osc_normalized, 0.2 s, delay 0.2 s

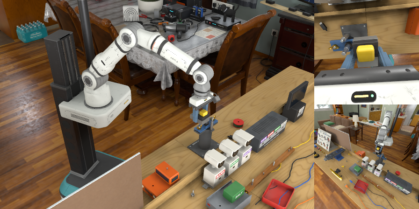R 685 -66 233, 0 0 -100, -37 -93 0, 52. Base. Camera 1039 -1200 1127, -37 73 -57, 90 44 -1

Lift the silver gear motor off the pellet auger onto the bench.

[-0.055, -0.142, -0.242, 0.000, 0.000, 0.000, 0.24, 0.000, 0.000, 0.000]
